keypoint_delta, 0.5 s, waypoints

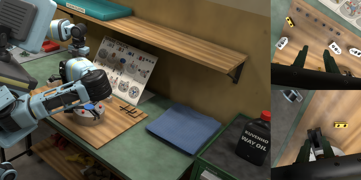R -237 811 1188, 1 100 0, -12 0 99, 29. L -243 734 1476, 0 100 0, 92 0 -39, 41. Base. Camera 893, 6 50 86, 99 -11 0

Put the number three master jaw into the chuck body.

R539499503495500529502500472 L500500500501499500501500500 B500500500
